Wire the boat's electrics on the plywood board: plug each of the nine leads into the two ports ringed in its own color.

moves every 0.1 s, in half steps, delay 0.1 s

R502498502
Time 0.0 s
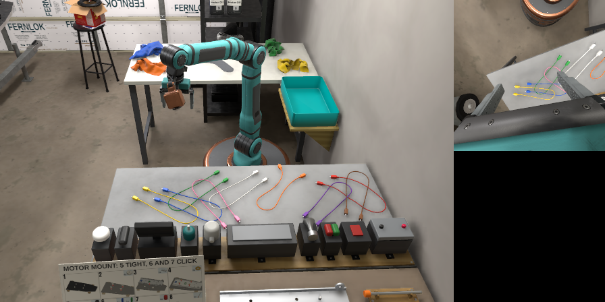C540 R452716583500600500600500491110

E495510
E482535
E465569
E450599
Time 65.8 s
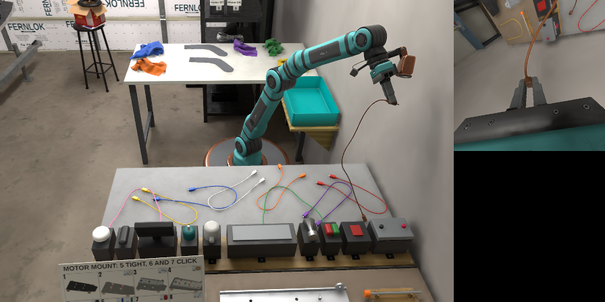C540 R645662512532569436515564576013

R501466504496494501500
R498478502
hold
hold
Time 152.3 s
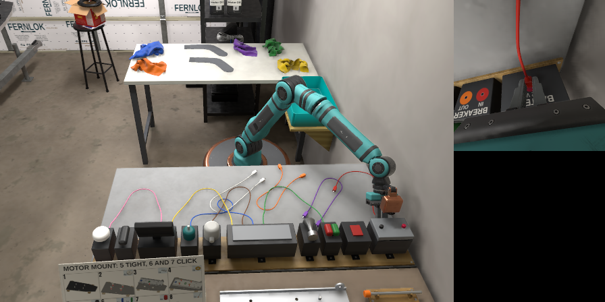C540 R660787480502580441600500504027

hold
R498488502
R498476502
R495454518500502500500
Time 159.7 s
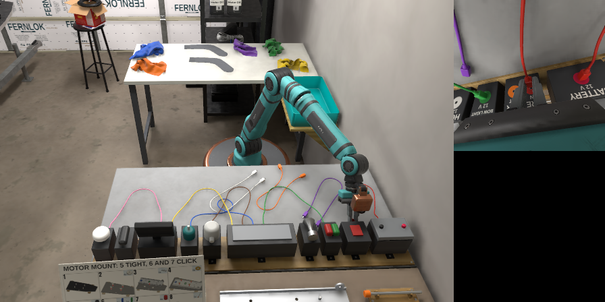C540 R632787483502584446600500504013

R499496484
R499498482
R499498482
R499498482498500500500
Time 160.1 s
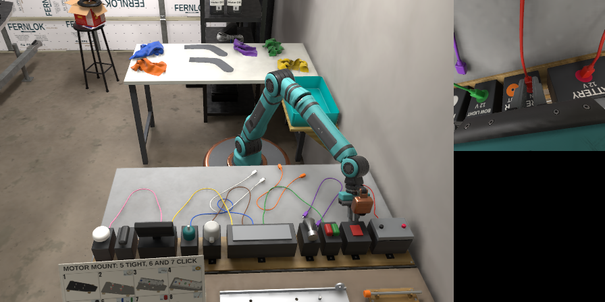C540 R632787480502584446600500504013

R501498486
R500498488
R500498490
R500498494
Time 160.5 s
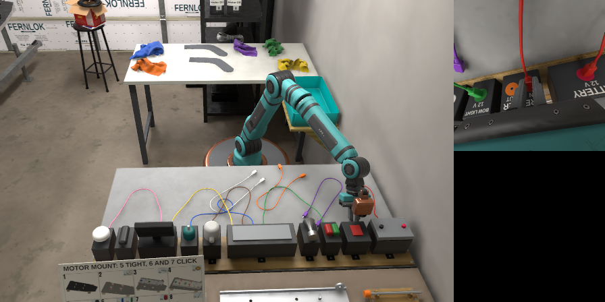C540 R632787479502584446600500504013

R500498500
R500498504
hold
R498498504
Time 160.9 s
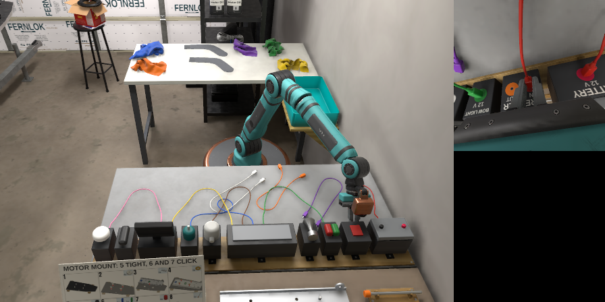C540 R632787479502583445600500504013

hold
hold
R498498504500500500519
hold
hold
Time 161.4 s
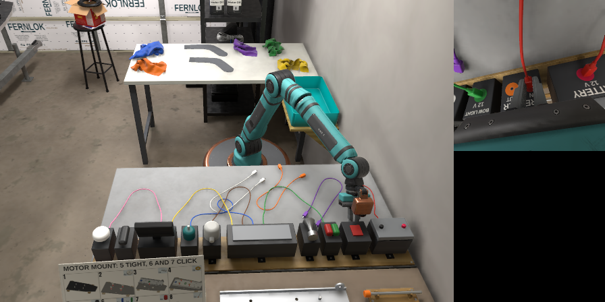C540 R632787479502583445600500504025

hold
R500486502
R500470504
R493456518500502500500
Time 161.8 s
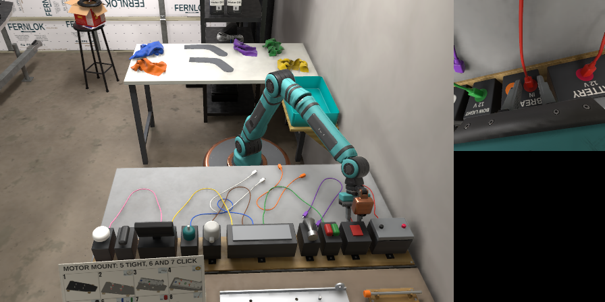C540 R632786480502583445600500504032

R482452541500506500500
R463462575500516500500
R439476606498530500500
R416490624496540500500
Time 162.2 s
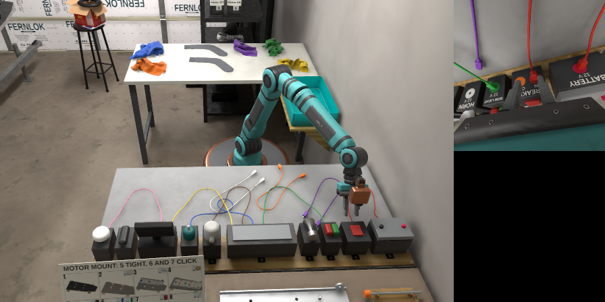C540 R626779491497583445600500494032

R399496624496548500500
R392496600496552502500
R390498570496556503500
R398500537499552502500
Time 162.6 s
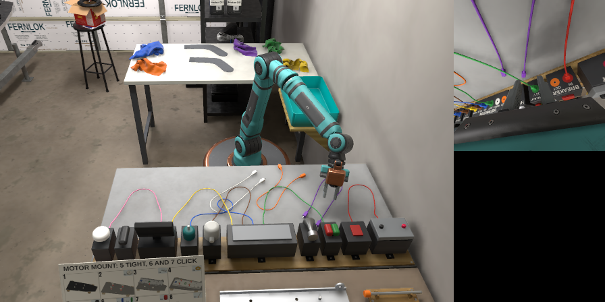C540 R610778510481582445595499467032

R412502507499546503500
R435502486499534503500
R458502476499522503500
R480500480
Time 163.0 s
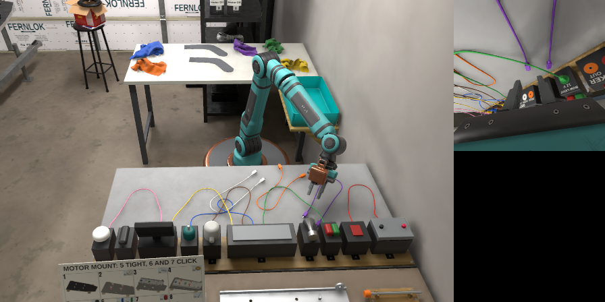C540 R594779510466581452582500442032

R493498490
R496498498
hold
hold
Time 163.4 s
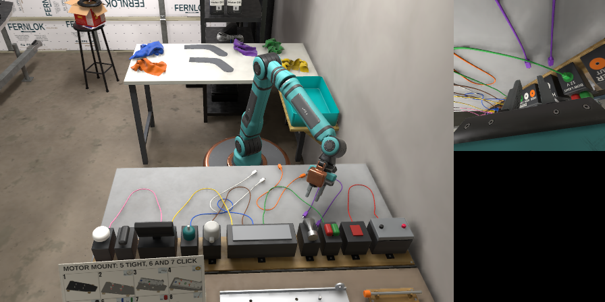C540 R593780508465580452581500441032

hold
R497498500500502500493
R495496496
R489496488
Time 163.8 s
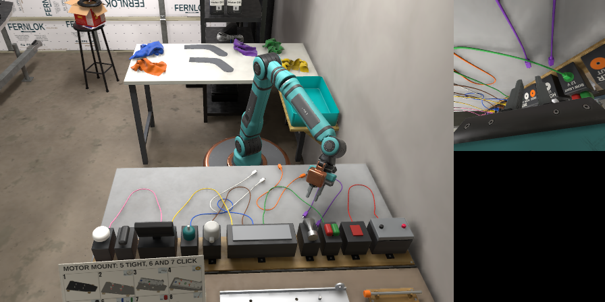C540 R593780508464580452580500441025

R481496481
R478498477
R478504477
R484524485
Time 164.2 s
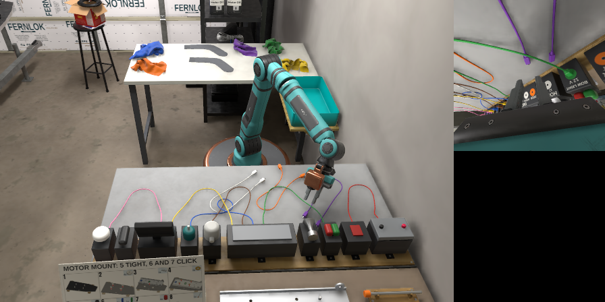C540 R590780504465581453580500441025

R490546493498500501500
R494568499
R497578500
R497566502
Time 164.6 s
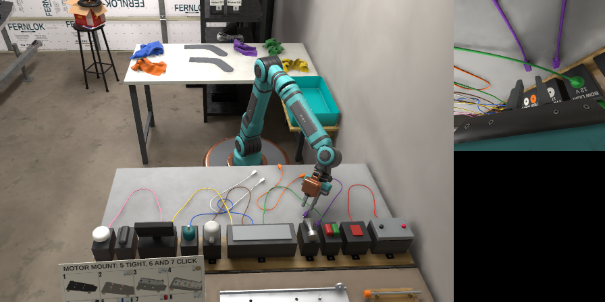C540 R589789502464580452580501441025

R497540502
R498514504
hold
hold
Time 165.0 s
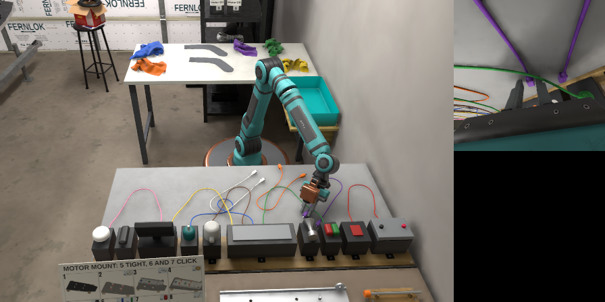C540 R588797502464580452580501441025

hold
R498498501500500500475
hold
hold
hold
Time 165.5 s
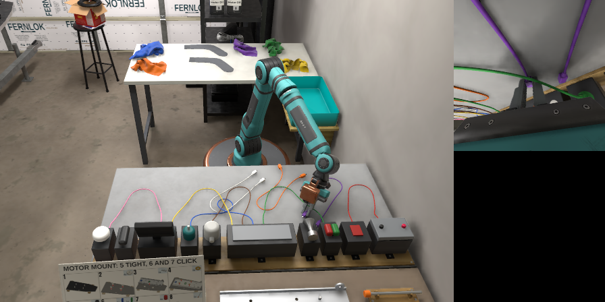C540 R588797502464580452580501441013

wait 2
R498486501
R498470501
R497438502499500498500
R495408504498500497500
R486384505496498495500
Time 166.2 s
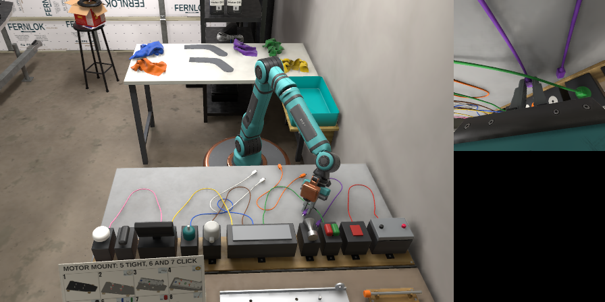C540 R588790502464580452580500441013

R479376505494496495500
R470372510491494492500
R465372513490494490500
R460370513489494488500
